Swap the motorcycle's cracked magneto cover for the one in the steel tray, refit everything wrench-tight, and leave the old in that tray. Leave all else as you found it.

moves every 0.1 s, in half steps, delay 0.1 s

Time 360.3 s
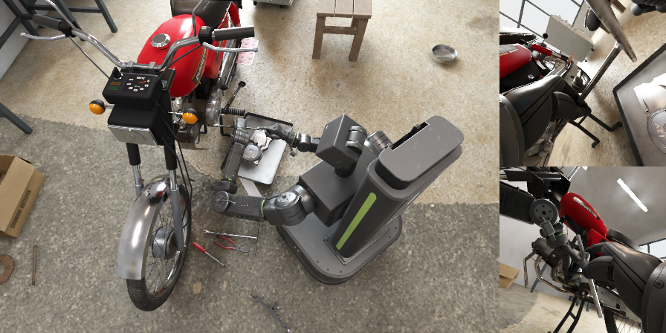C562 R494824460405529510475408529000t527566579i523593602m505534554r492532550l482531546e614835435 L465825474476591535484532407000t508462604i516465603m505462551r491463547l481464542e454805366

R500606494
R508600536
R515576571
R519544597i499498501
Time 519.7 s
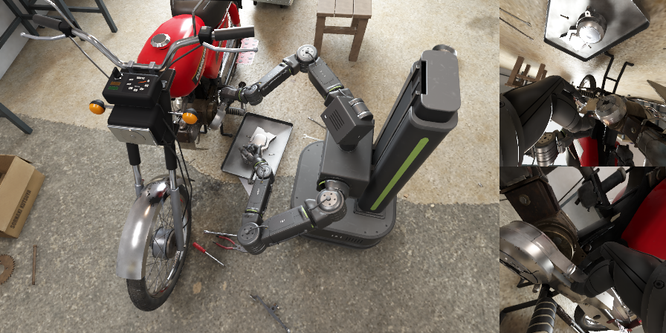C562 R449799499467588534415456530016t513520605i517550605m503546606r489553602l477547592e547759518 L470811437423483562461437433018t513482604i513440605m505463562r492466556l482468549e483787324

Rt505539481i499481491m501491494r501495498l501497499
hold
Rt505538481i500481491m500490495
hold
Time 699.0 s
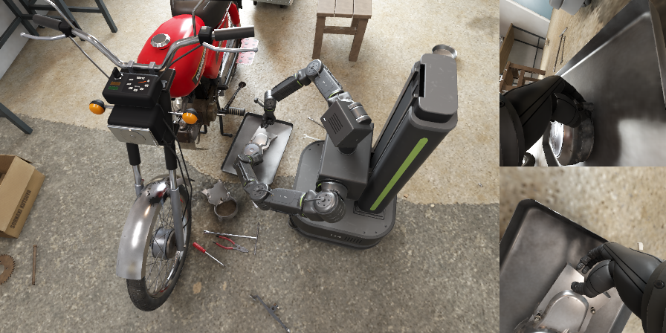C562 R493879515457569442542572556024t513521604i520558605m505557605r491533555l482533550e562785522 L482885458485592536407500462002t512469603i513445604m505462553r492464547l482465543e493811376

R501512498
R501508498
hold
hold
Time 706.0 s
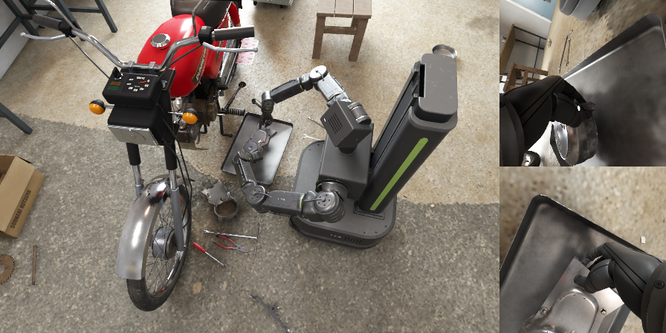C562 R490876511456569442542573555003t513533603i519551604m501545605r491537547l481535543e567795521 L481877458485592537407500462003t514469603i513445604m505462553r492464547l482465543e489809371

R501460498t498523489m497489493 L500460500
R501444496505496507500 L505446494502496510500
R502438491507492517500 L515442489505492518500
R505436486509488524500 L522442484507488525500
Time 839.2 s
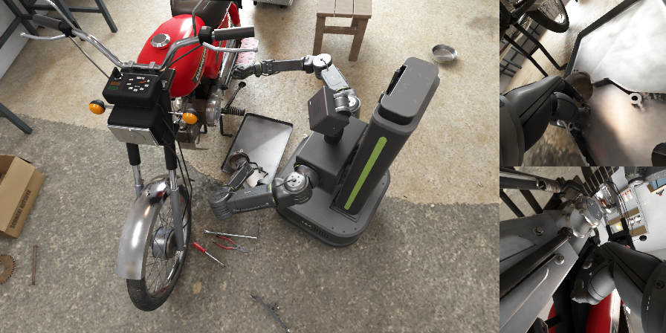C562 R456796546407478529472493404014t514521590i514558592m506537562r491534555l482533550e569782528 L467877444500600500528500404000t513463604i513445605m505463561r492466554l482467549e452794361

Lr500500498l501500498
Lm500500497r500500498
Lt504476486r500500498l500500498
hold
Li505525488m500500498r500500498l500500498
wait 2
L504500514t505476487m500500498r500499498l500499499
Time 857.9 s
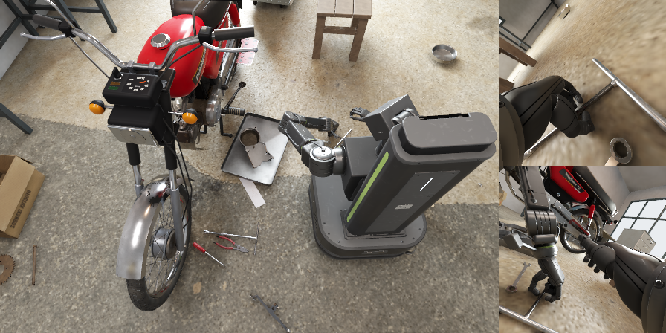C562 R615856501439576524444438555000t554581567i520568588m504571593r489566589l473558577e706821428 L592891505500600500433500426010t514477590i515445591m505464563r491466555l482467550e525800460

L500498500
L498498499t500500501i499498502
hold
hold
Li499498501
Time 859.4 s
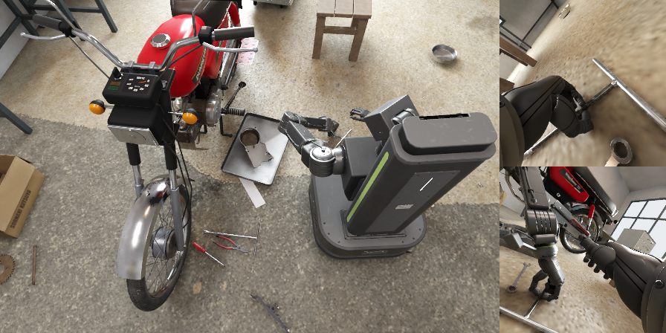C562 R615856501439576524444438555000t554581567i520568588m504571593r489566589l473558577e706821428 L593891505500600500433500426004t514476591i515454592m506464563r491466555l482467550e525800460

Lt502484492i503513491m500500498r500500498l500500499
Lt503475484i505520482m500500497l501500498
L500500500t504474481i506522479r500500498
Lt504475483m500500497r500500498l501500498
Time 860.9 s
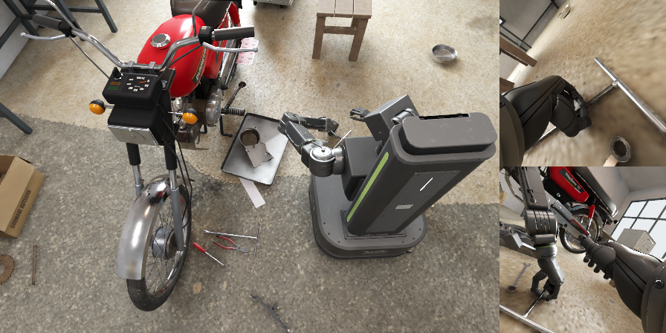C562 R615856500439576524444438555000t554581567i520568588m504571593r489566589l473558577e706821428 L592891505500600500433500426000t514469589i516456591m506463553r492465548l482466543e525801460

L500486503494498492500i507525475r500499499
L500478503492500491500
L497468503488500487500
L496460502483502483500
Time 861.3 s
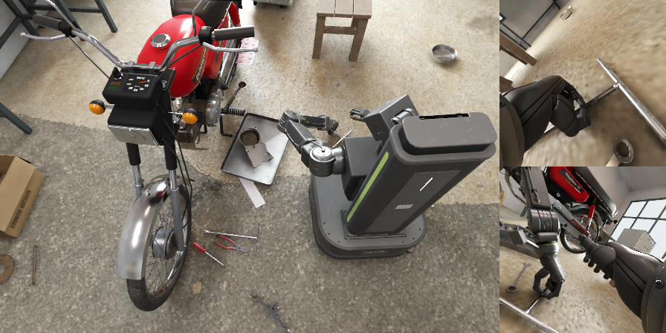C562 R615856501439576524444438555000t554581567i520568588m504571593r489566589l473558577e706821428 L592889505504600497433500425000t514469589i516455592m506462553r492464547l482465542e525799460

L495450503477500477500
L493444508477500475500
L491446513480498474500e549404532
L488456514485498481500e524442515
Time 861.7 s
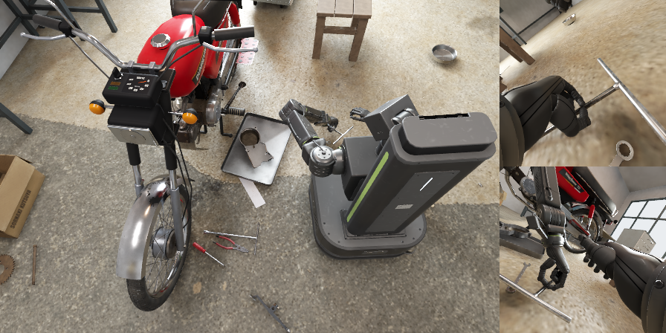C562 R615856501439576524444438555000t554581567i520568588m504571593r489566589l473558577e706821428 L593882505515598486433500426000t513469589i516455592m506462553r492464547l482465542e528786465

L490474505488500489500e505476504
hold
hold
hold
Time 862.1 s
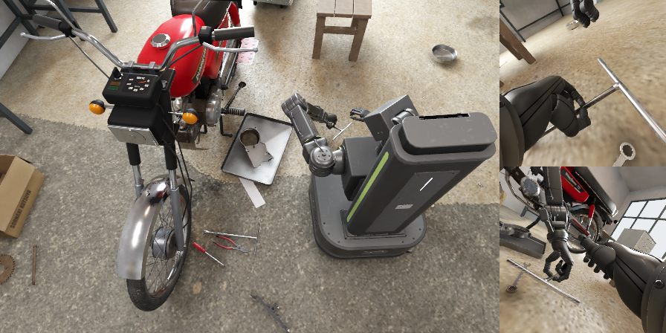C562 R615856501439576524444438555000t554581567i520568588m504571593r489566589l473558577e706821428 L591877506524595479433500425000t513469589i516455592m506462553r492464547l482465542e530779467

L500496500
hold
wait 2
R483520504500504500500
R467546508502508501500
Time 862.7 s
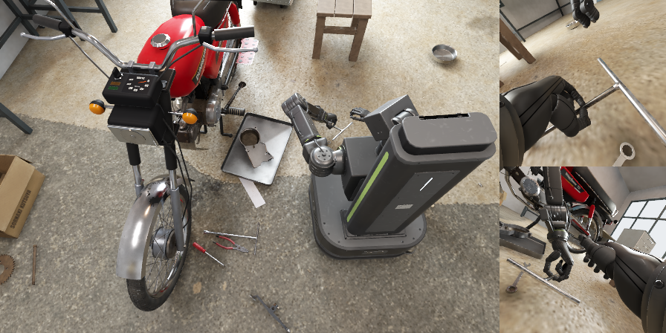C562 R615856501439576524444438555000t554581567i520568588m504571593r489566589l473558577e706821428 L591877506524595479433500425000t513469589i516455592m506462553r492464547l482465542e530778467

R444576512504514501500
R434594514504516501500
R441594510504514501500
R459584501503510500500 Lt506476482i507525474
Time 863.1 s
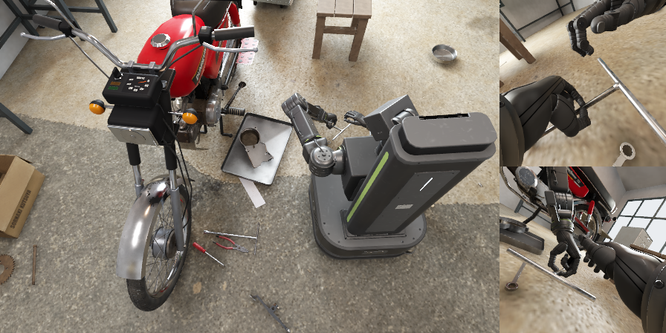C562 R607866503440575528448437557000t554581567i520568588m504571593r489566589l473558577e696830426 L591877506524595479433500425000t513469589i516455592m506462553r492464547l482465542e530778467

R477564496
R488544495
R494524498
R498510499
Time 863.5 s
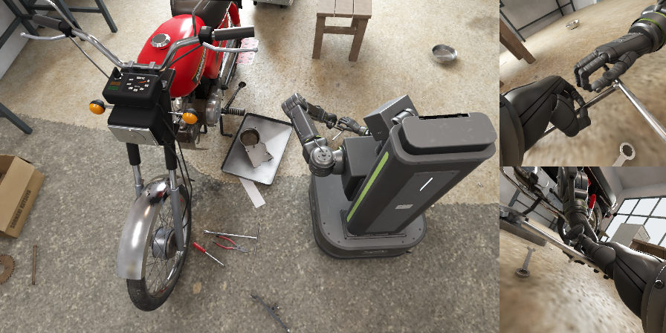C562 R602878503441574532451436559000t554581567i520568588m504571593r489566589l473558577e682840420 L591877506524595479433500425000t514469589i516455592m506462553r492464547l482465542e530778467

Rt500499500
hold
Ri500493497m500492497r500493496l501494497
Ri499489494m500488494r500489493l501491494
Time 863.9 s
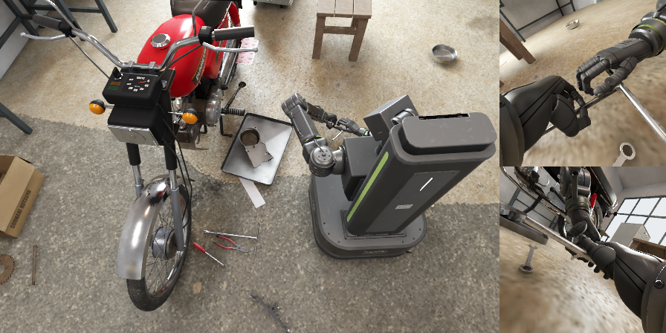C562 R601880503441574532451436559000t554581567i520568588m504571593r489566589l473558577e680841419 L591877506524595479433500425000t514469589i516455592m506462553r492464547l482465542e530778467

Ri499490494m500488493r500489493l501492494
Ri499491493m500490492r500490492l501493493
Ri500492492m501491492r501491492l501493493
Ri500493492m501492491r501492491l501494493
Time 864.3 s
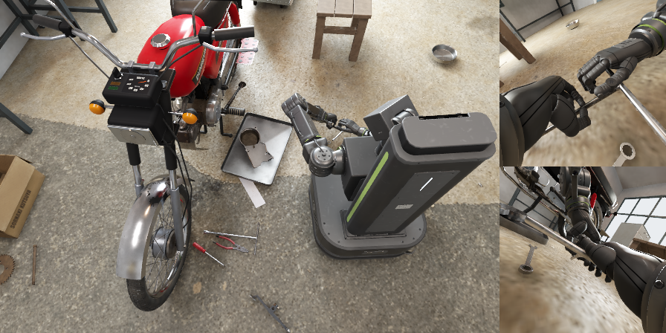C562 R601880503441574532451436559000t554580567i519557582m504559587r489555582l474549571e680841419 L591877506524595479433500425000t514469589i516455592m506462553r492464547l482465542e530778467

Ri500494492m500493491r500494491l500495493
Ri500495491m500494491r500495491l500497492
Ri500495491m500494490r500495491l500497492
Ri500495491m500494490r500495490l500497492
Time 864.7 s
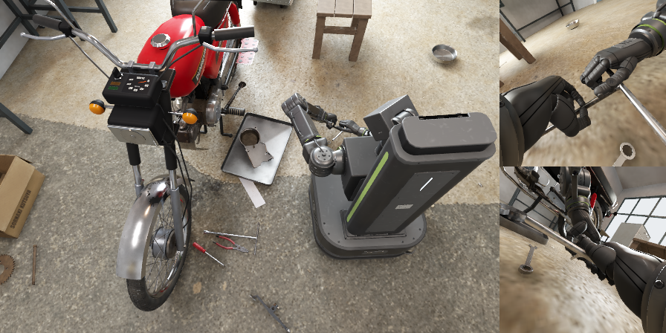C562 R601880503441574532451436559000t554580567i519547570m504548574r490544569l475542560e680841419 L591877506524595479433500425000t514469589i516455592m506462553r492464547l482465542e530778467

Ri500495491m500495490r500496490l500497492
Ri500498496m500498496r500498496l500498497
Ri501500500m500500499l500500501
Ri500500499m500500499r500500499l500501500
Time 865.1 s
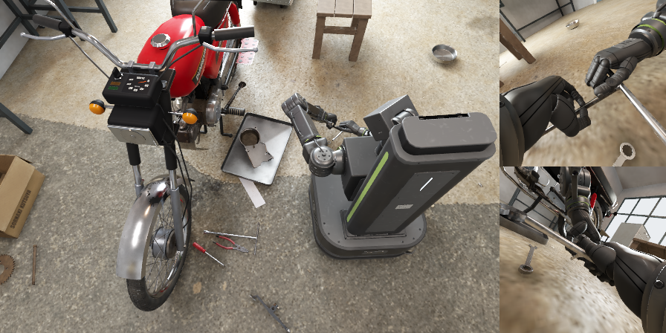C562 R601880503441574532451436559000t554580567i519542560m504542563r490539558l475538551e680841419 L591877506524595479433500425000t514469589i516455592m506462553r492464547l482465542e530778467

Rm500500498l500500499 Li507525473
Ri500500497m500500497r500500498l500500499
Ri500500497m500500496r500500497l500500499
Ri500500497l500500499
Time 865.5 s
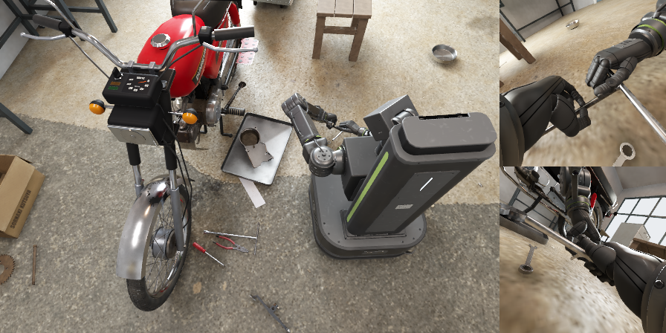C562 R601880503441574532451436559000t554580567i519542560m504542561r490539557l475538551e680841419 L591877506524595479433500425000t514469589i516455592m506462553r492464547l482465542e530778467

Ri500500496m500500496r500500496l500500498
Ri500500496m500500496r500500497
Rm500500496r500500497l500500498
Ri500500496m500501496r500501497
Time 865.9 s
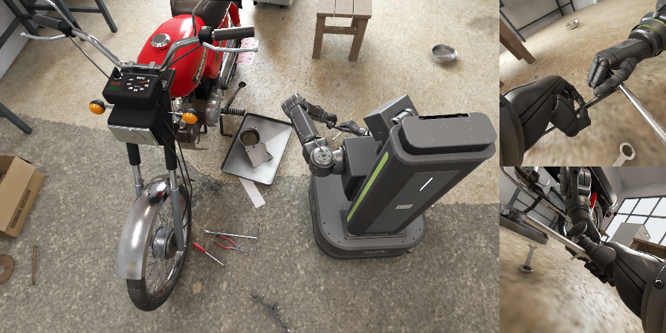C562 R601880503441575532451436559000t554580566i519542558m504542556r490539553l475539550e680841419 L591877506524595479433500425000t514469589i516455592m506462553r492464547l482465542e530778467

Rm500501496r500501497l500500498
Ri500500496m500501496r500501497
Rt500500501r499501497
Ri500500496m500501496l500500499
Rr500501497l500500499 Lt506476483
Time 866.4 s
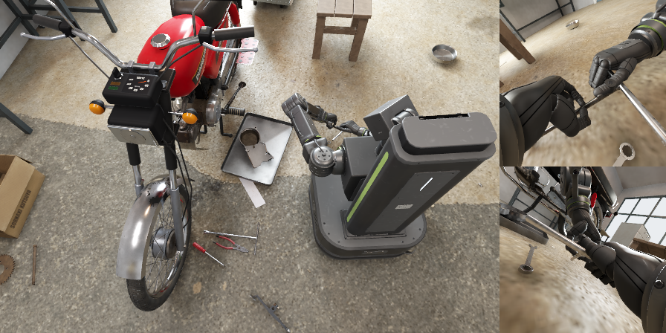C562 R601880503441575532451436559000t555580566i519541557m504542554r490539550l475539547e680841419 L591877506524595479433500425000t514469589i516455592m506462553r492464547l482465542e530778467

Rm500501496r500501497 L498500499t506477486i506525480
Ri501500496r500501497l500500499 Lt505484497i502515494m500500501
Rm500501496r500501497l500500499 Lt502507513i498491513m500501505r500500501l500500501
Rr500501497 Lt498529515i497467513m500501507r500501503
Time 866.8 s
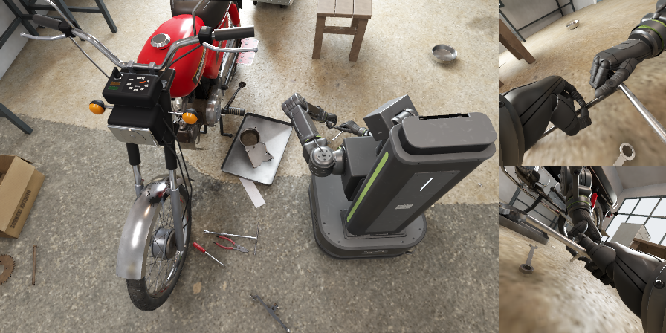C562 R601880503441575532450436559000t556580566i519541556m504542553r490539548l475538546e680841419 L591876506524595479433500425000t515469592i516455595m506462553r492464547l482465542e530778467

Rm500501496r500501497l500500499 Lt495536510i497460508m499499506r500502506l501503504
Ri500500496r500501497 Lt499530502i499469500m499500505r500501504l501502506
Rm500501496l500500499 L500498500t500518497i500485497m500500504
Rr500501497 Lt501509498i500494498r500500502l500500503
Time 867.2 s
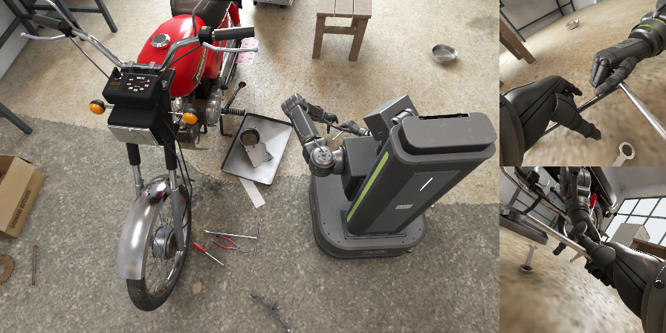C562 R601880503441574532451436559000t556580566i519540556m504542553r490538547l475538545e680841419 L591877506524595479433500425049t512502606i513417606m505463560r492466552l482467546e530779467

Ri500500496l500500499 Lm500500501
Rr500501497 Ll500500501
Rm500501496l500500499 Lr500500502
Rr500501497
Rl500500499
hold
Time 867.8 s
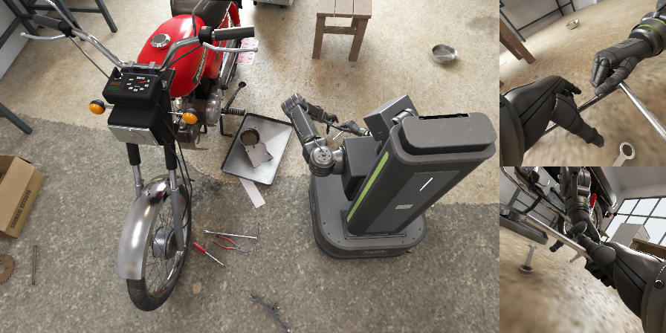C562 R601880503441574532451436559000t556580566i519540556m504541552r490537546l476538544e680841419 L591877506524595479433500425060t513510603i513413604m505463563r492466556l482467550e530778467

Rr500502497
Rl500501499
hold
Ri500500496
hold
Rl500500499
hold
hold
Rl500501499
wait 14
L496502505508500499500t500494501i500502501
L492504509518498500500t500488501i500508501
L487508515531498501500t500485501i500512501
L483510520540498500500t500487500i500512500
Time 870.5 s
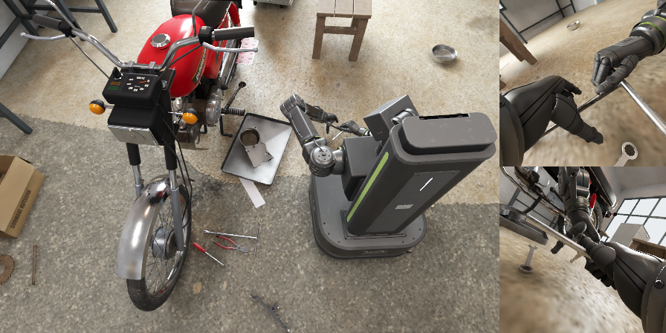C562 R601880503441574532451436559000t556580566i519540555m504541552r490537546l476538543e680841419 L591877507524595482434503425053t513505604i513416605m505463563r492466556l482467550e528781466

L479512524545498500500t500488500i500510500
L475512526545496500500t500487500i500511500
L477510523540496500500t500493500i500511500
L479508518531496501500i500506500
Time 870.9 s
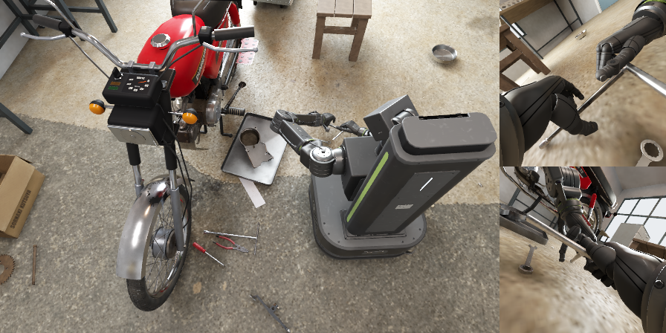C562 R601880503441574532451436559000t556580566i519540555m504541552r490537546l476538543e680841419 L589879511524597502434518427032t513491604i513429606m505463563r492466556l482467550e515796457

L487504512520498502500t500498500i500505500
Lt500497500
L499500502t500500499
Lt501490498i501512497m500500499r500500499l500500499
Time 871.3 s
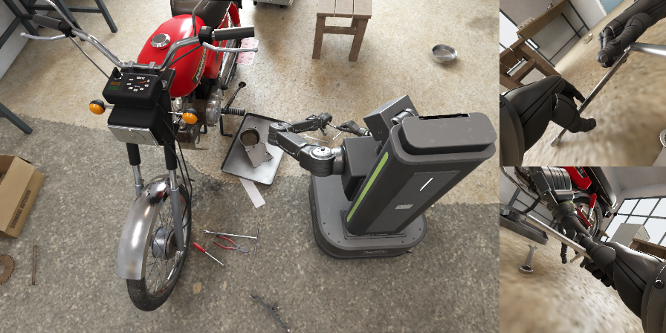C562 R601880503441574532451436559000t556580566i519540555m504541552r490537546l476538543e680841419 L585880514522596519435529430022t513485605i513438606m505463562r492466556l482467550e511806450

Lt500499500i500501500m501500500r500501500l500501500
Li500502500m501500500
Lt499499501i499501501m500500501l500500501
hold
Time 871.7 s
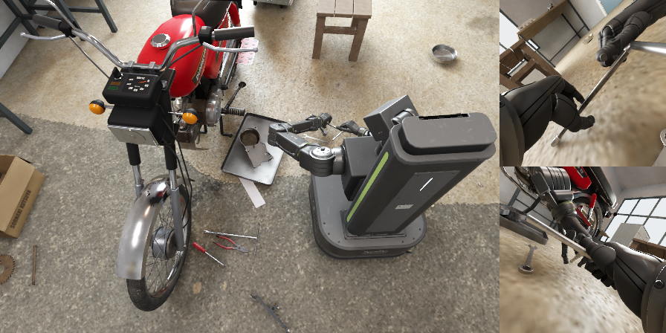C562 R601880503441574532451436559000t556580566i519540555m504541552r490537546l476538543e680841419 L585880514522596519435529430014t513480604i513444605m505463562r492466555l482467550e511806450

Lt500495500i500505500r500499500
Lt500495500i500505500
Lt500495500i500505500
Lt500496500i501505500
